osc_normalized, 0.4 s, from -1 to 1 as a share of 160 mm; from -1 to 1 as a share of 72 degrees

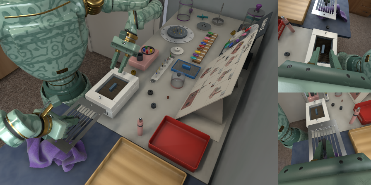R 588 -68 142, -30 63 -72, 90 43 0, 11. L 444 179 151, 26 -62 -74, -92 -40 2, 32. Base. Camera 1036 -89 725, -56 36 -75, 54 84 1

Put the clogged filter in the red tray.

[0.000, 0.000, 0.000, 0.000, 0.000, 0.000, 0.86, 0.017, -0.016, -0.028, 0.015, -0.001, 0.025, 0.42, 0.000, 0.000, 0.000]
